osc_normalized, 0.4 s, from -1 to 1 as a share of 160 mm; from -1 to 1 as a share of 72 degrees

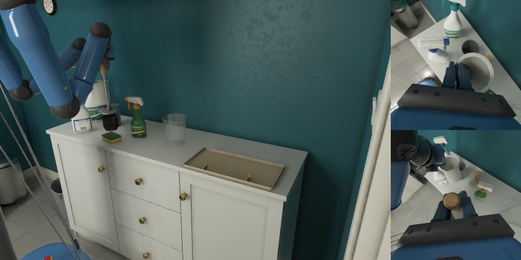R 461 11 404, 34 64 -69, 88 -48 -1, 27. L 510 232 305, 32 45 -83, 81 -58 0, 10. Base. Camera -253 -1158 604, 70 61 -37, 65 -76 -2

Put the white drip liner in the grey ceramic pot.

[0.000, 0.000, 0.000, 0.000, 0.000, 0.000, 0.99, 0.391, 0.255, -0.086, 0.010, -0.001, 0.260, 1.00, 0.000, 0.000, 0.000]
